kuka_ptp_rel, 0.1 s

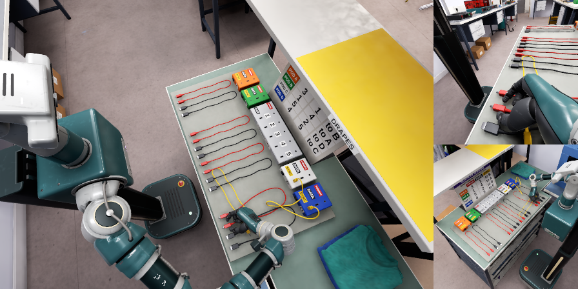R joints 54 64 -77 82 125 -94 -65, 348 -283 852, -66 1 -75, 1 100 0, 11, tips 15 28 124, 15 65 126, 6 44 74, -10 41 66, -21 39 60. Torso joints 705. Base. Camera 334 -294 1723, 9 37 -92, 93 -36 -5

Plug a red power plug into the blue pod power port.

PTP_REL {A1 -0.30, A2 0.13, A3 -0.04, A4 0.17, A5 -0.06, A6 0.27, A7 -0.17}
GRIP(10.8)
